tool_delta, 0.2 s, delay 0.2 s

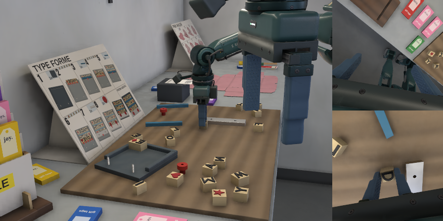R 105 393 1140, 0 100 0, 20 0 98, 30. L 118 142 426, 0 100 0, -14 0 99, 110. Base. Camera 430, -1 30 95, 100 3 0

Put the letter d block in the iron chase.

R500500498500500500488 L500500500 B500500500
